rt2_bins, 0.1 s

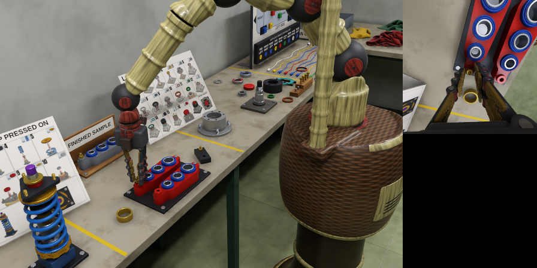R 389 554 77, 0 0 -100, -82 -57 0, 23. Base. Camera -576 1043 799, 69 -54 -48, -64 -77 -5

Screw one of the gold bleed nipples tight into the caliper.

0 128 128 128 127 128 170 211 128 128 128
